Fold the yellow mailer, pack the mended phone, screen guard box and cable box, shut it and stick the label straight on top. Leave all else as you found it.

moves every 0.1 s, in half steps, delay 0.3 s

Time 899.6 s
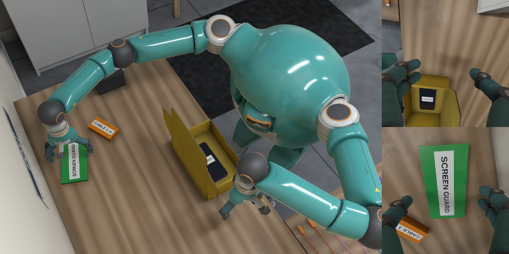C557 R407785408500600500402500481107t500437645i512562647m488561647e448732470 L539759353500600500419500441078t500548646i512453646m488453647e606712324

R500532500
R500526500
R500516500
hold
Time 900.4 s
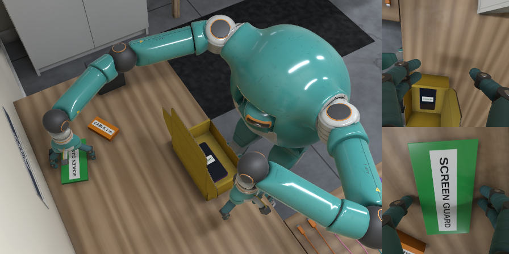C557 R407795408499600500402499481107t500437645i512562647m488562646e449738470 L539759353499600500419499441078t500548646i512453646m488453647e606712324

R500500502i500494500m500494500
Ri500494500m500494500
Ri500494500m500494500
Rt500502501i500493501m500494501
Ri500493501m500493501
Rt500503500i500493500
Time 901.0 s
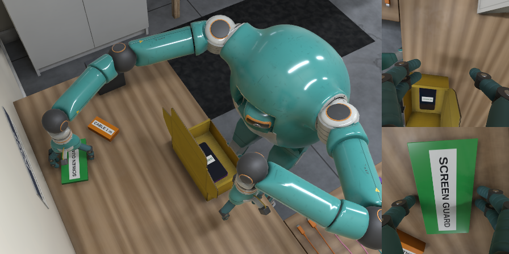C557 R406795408500600500402500481097t500443645i512557646m488556646e449737470 L539759353500600500419500441078t500548646i512453646m488453647e606712324

R500502500t500503500i500494500m500495500
Rt500503500i500495500m500495500
Rt500503500i500494500m500495500
Rt500504500m500495500
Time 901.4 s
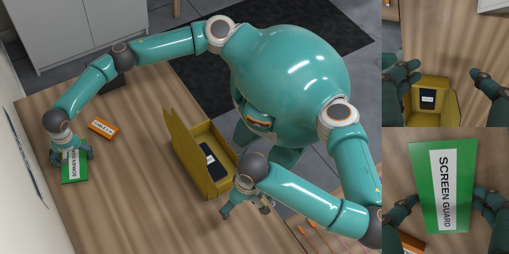C557 R406795408499600500402499481089t500445646i512551646m488551647e449737470 L539759353500600500419500441078t500548646i512453646m488453647e606712324

Rt500504499i500494500m500495500
Rt500499500i500499500m500495500
Rt500502500i500498500m500498500
Rt500507501i500494501m500495501
Rt500512500i500491500m500493500
Rt500513500i500489500m500491500
Ri500488500m500489500
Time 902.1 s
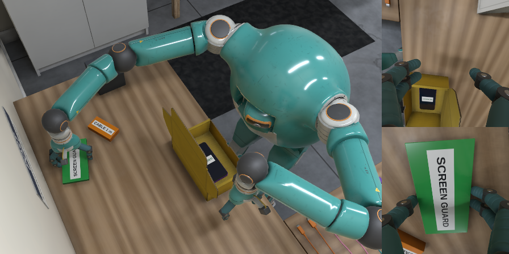C557 R406795408500600500402500481082t500448645i512547646m488547646e449737470 L539759353500600500419500441078t500548646i512453646m488453647e606712324

Rt500512500
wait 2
R500486500
R500468500
R500448500
R500436500
R500424500
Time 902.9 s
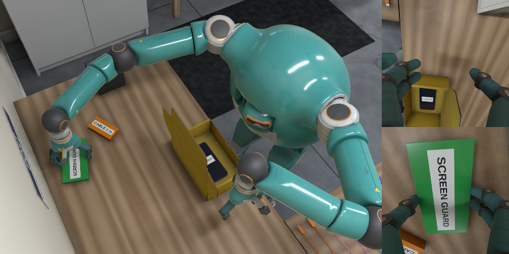C557 R407794408500600500402500481079t500450646i512546647m488546647e449737470 L539759353500600500419500441078t500548646i512453646m488453647e606712324

R500416498
R500428498
R500448500
R500474500
